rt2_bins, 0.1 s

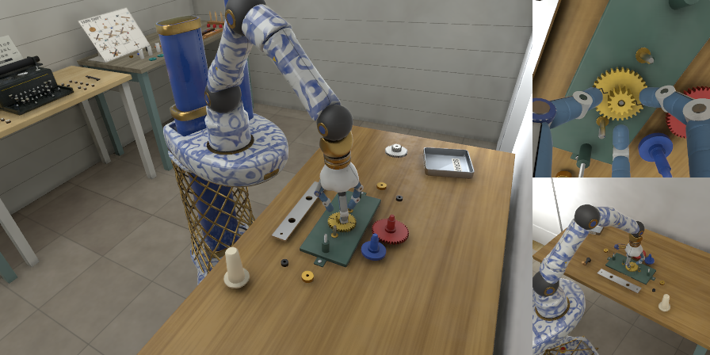R 543 19 898, 1 11 -99, 93 37 5, 43, tips 0 -30 147, 25 14 146, -25 14 147. Base. Camera 1027 -524 1504, -68 46 -57, 60 79 -8

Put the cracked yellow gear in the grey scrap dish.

0 128 129 124 128 128 128 178 128 128 128 128 128 128 128 128 128 128 128 128
